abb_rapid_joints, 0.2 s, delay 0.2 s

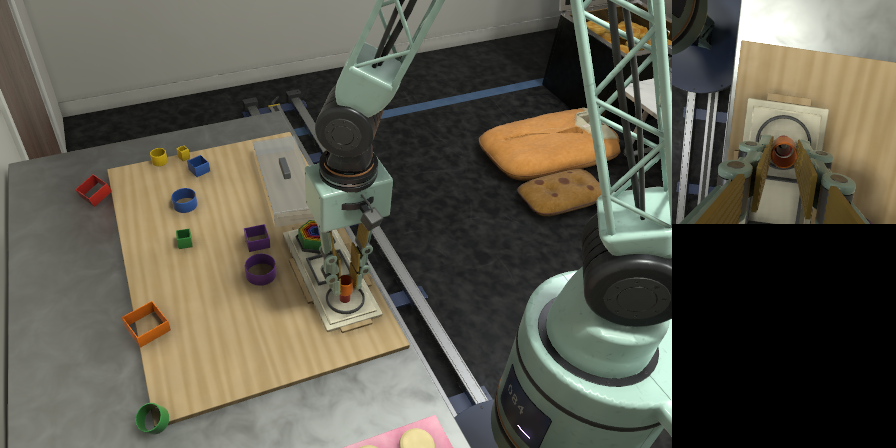R joints 35 17 142 0 21 55, 392 -254 87, 0 0 -100, 100 0 0, 27. Torso joints 23. Base. Camera 683 443 925, -27 -68 -68, -93 35 1
MoveAbsJ [35.0,17.0,142.1,0.0,20.9,54.7], vmax, fine, tool0;
g_MoveTo 26.9;
Set_torso [23.0];
Set_base [0.0,0.0,0.0];

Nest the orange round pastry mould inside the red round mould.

MoveAbsJ [35.0,19.6,143.3,0.0,17.0,54.8], vmax, fine, tool0;
g_MoveTo 17.4;
Set_base [-0.1,0.1,0.0];
